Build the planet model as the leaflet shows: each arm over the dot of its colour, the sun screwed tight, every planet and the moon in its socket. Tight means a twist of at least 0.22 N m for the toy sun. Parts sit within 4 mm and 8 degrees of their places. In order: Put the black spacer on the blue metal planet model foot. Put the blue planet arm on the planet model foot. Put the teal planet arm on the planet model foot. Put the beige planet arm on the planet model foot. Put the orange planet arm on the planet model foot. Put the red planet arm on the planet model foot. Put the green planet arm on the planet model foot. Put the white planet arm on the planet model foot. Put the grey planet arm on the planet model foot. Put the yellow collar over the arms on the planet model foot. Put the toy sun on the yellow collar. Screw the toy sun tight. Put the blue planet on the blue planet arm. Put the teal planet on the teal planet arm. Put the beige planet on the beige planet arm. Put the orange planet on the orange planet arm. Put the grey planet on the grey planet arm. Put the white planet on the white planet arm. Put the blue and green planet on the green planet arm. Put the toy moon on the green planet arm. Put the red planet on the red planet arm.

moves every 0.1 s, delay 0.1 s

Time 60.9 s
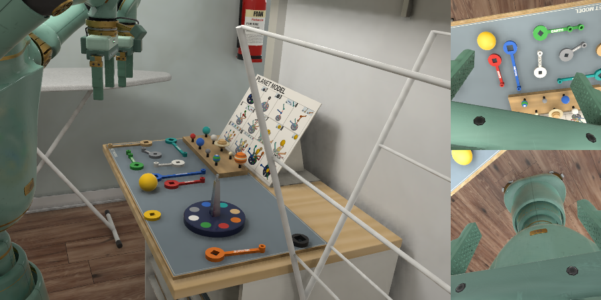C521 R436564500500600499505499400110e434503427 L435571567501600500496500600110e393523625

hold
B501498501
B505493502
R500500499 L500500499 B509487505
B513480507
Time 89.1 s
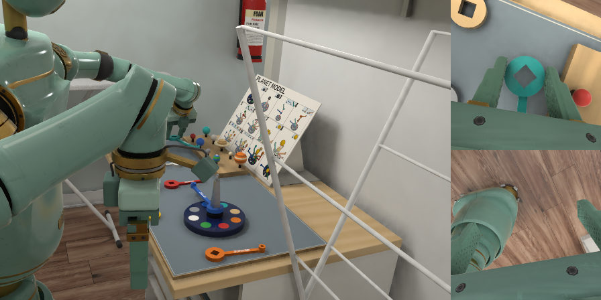C521 R479589379500600500516500401110e434550325 L464634628476590536582499557042e408568596

L518486441495472496500
L519486440496472497500
L518486440497472498500e523494495
L518486441498473498500
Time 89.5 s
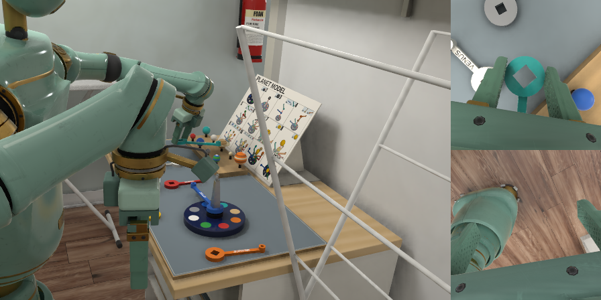C521 R479589379500600500516500401110e434550325 L472628602472594518552499586042e416568594

L519485441499472499500
L518485441499472500500
L518485441499472500500
L519485441499472501500
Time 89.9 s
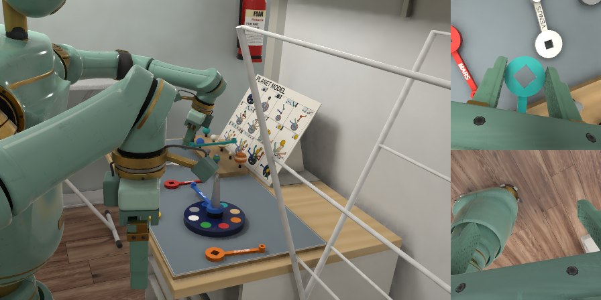C521 R479589379500600500516500401110e434550325 L480622577469595505513499599042e427564591

L519485441499472501500
L519485441499472502500
L519485441499472503500
L519485441498473504500
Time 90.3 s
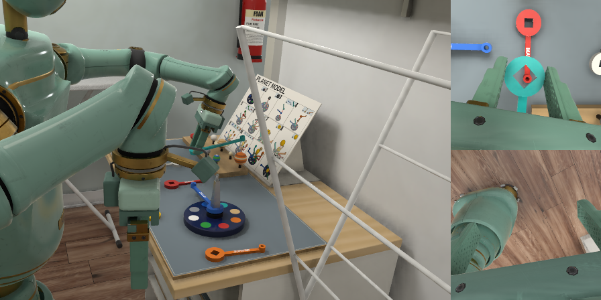C521 R479589379500600500516500401110e434550325 L488615551469595491471500596042e439560585

L519484440496473504500
L519484440495472505500
L519485440495472505500
L519485442494473505500
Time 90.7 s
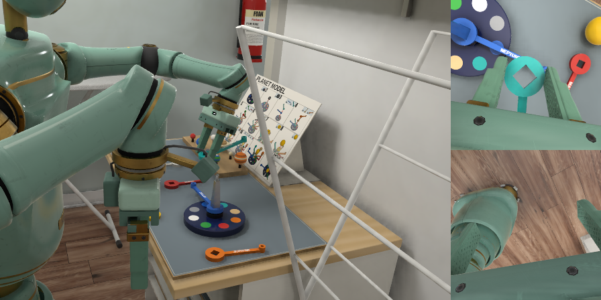C521 R479589379500600500516500401110e434550325 L496609525469592474435500576042e450557575

L518487447494475504500e515503483
L513497462495482502500e510507488
L508507479496490501500
L503507491498495500500
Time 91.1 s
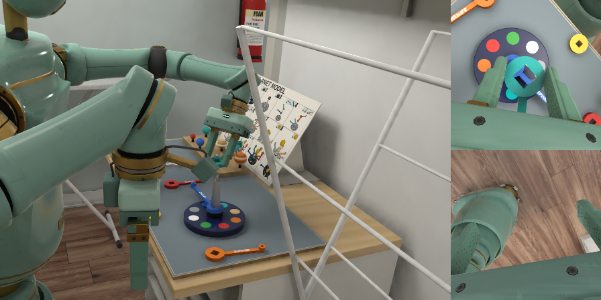C521 R479589379500600500516500401110e434551325 L503605504475587458413499550042e457557568

hold
hold
hold
L500507500
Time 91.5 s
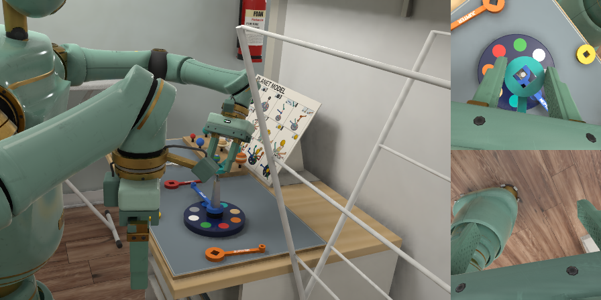C521 R479589379500600500516500401110e434550325 L504607501477587456411500546042e458558567

L499516499
L499524499
L499529499500501500500
L500532500
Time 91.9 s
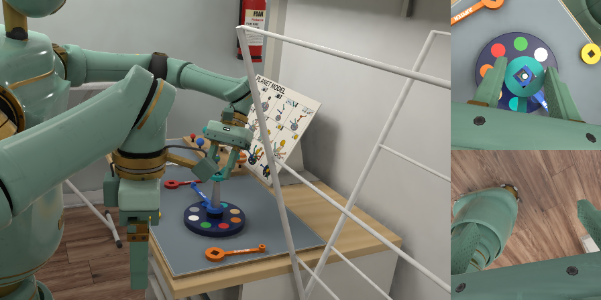C521 R479589379500600500516500401110e434551325 L504613501477587456411500546042e458562567

L500533501
L499528500
L499522500
L500515500
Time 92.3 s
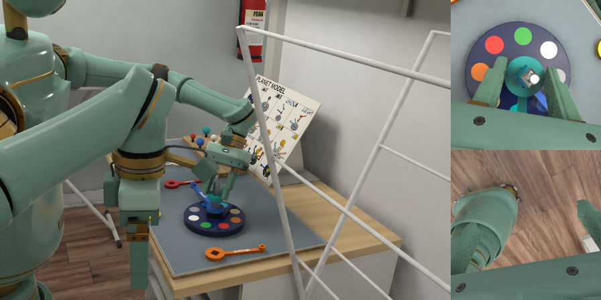C521 R479589379500600500516500401110e434551325 L504627501476586456412500547042e458569565

L500511500
L499506500
hold
hold
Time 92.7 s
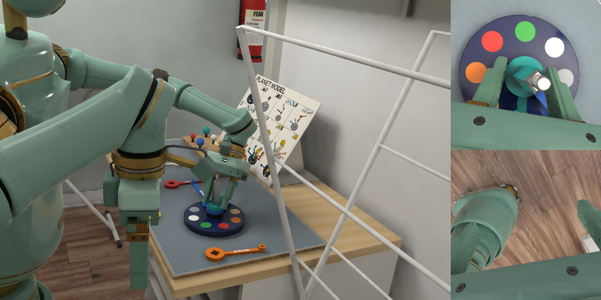C521 R479589379500600500516500401110e434551325 L504632501476587456412500547042e457572564

L500499500500500500514
hold
hold
hold
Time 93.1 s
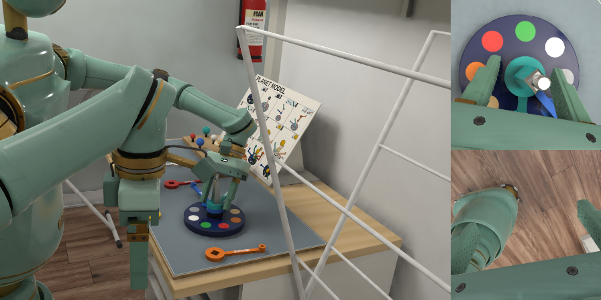C521 R479589379500600500516500401110e434551325 L504632501476587456412500547056e457572564

hold
L499500500
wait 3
L500489500
L500476500
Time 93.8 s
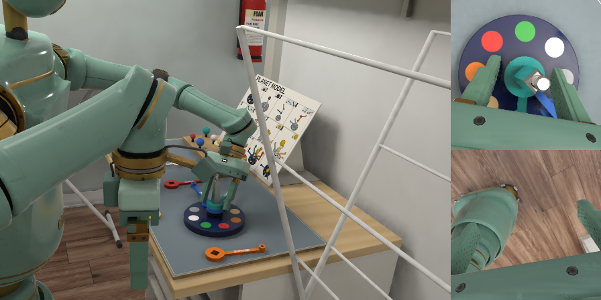C521 R479589379500600500516500401110e434551325 L504632501476587456412500547056e457572564

L499460501
L498450504
L491452517500503500500
L482464532500506501500
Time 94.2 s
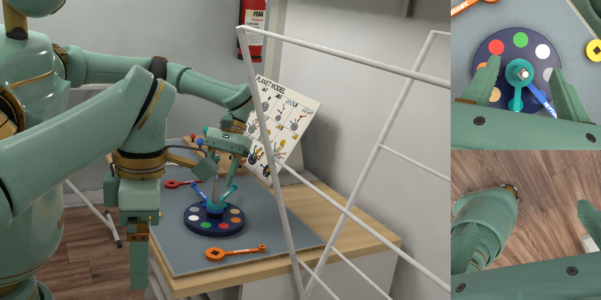C521 R479589379500600500516500401110e434550325 L503614503477587456412501547056e457564567

L476482544500508501500
L473500550500510501500
L471509554500511501500
L471511555500511501500
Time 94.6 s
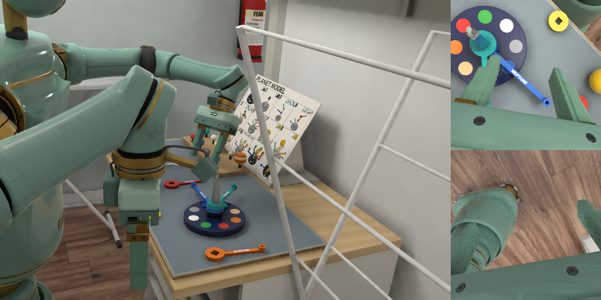C521 R479589379500600500516500401110e434551325 L493608522471587459419500558056e447558578

L471511555500510501500
L471511555500510501503
L470511555500511500500
L470511555500511500500
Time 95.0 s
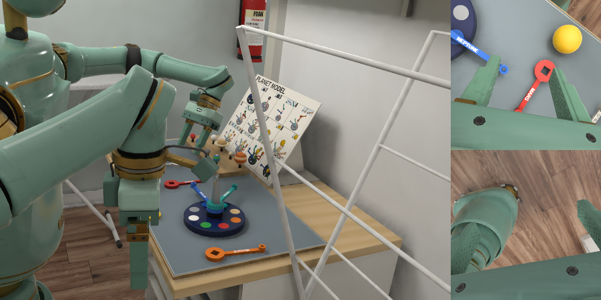C521 R479589379500600500516500401110e434551325 L481613546465587464428500570059e433559588

L471511554501511501500
L471512554501510501500
L471511554500510500500
L471511555500510500500
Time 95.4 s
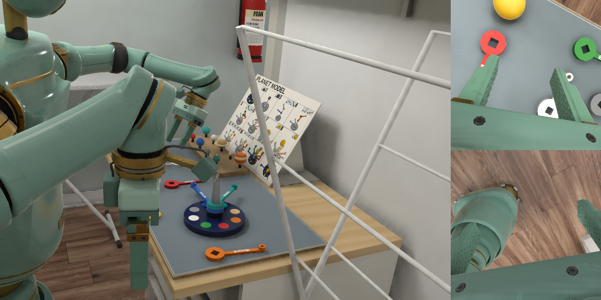C521 R479589379500600500516500401110e434551325 L469618570460587469440500580059e421560594

L471511555501511500500
L472511555501511500500
L472511554501510500500
L471512555501510501503
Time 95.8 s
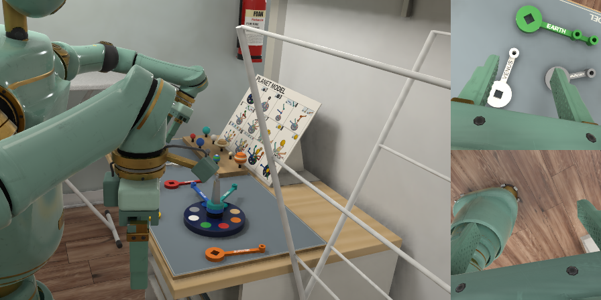C521 R479589379500600500516500401110e434551325 L457623594456587476453501588059e411560596

L471511555501510500500
L472511555501511500500
L472510553501510500500
L475509548501509500500
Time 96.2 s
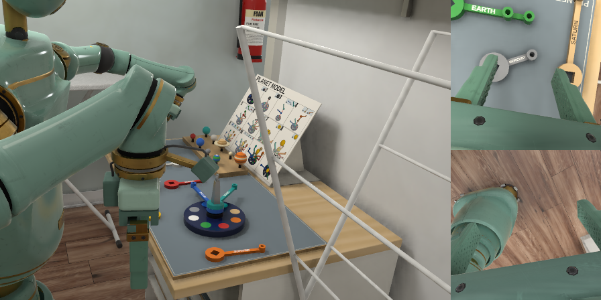C521 R479589379500600500516500401110e434551325 L444627618453587482466501594062e407562597

L480508538501508500500
L487505526501506500500
L493502513
L497501504
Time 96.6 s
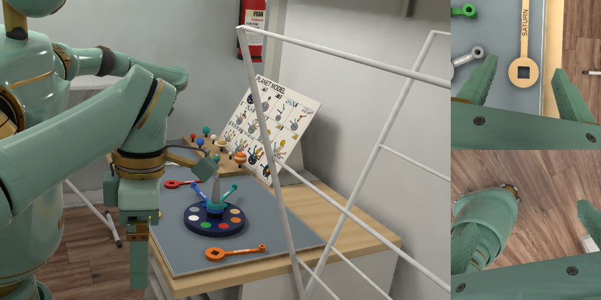C521 R479589379500600500516500401110e434551325 L437630632452586487475501597062e409564596

hold
hold
L500506500
L499514499501500500500
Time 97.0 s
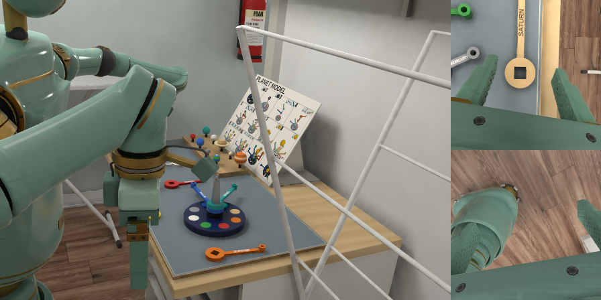C521 R479589379500600500516500401110e434551325 L437631633452587488475500597062e408564596

L499521498
L498523499500501500500
L499520499
L500515499
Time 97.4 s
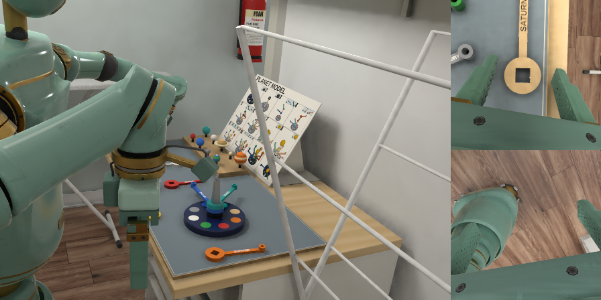C521 R479589379500600500516500401110e434551325 L436640632451586488476500597062e410567595

L500507500
L499502500
hold
hold
L500500500500500500460
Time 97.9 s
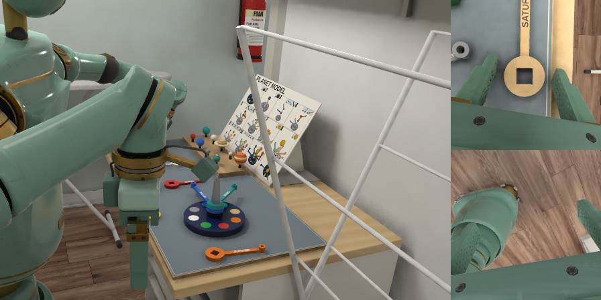C521 R479589379500600500516500401110e434551325 L436643632451587488476500597062e411569595

L500500500500500500460
L500500500500500500460
L499500500500500500490
L499500500500500500490
L499500500500500500490
hold
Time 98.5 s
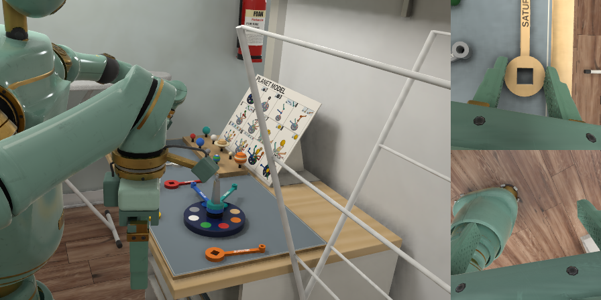C521 R479589379500600500516500401110e434551325 L436643632451587488476500597042e411569595

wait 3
L501490497500501500500
L504481493500505500500
L511480479500516500500
L518484464499527500500
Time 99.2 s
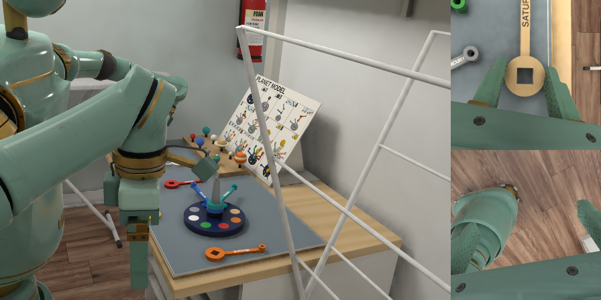C521 R479588379500600500516500401110e434551325 L438638630451587492483499599042e409567596

L522486455499533500500
L525486452499536501500
L527486451499536501500
L528486450499536500500
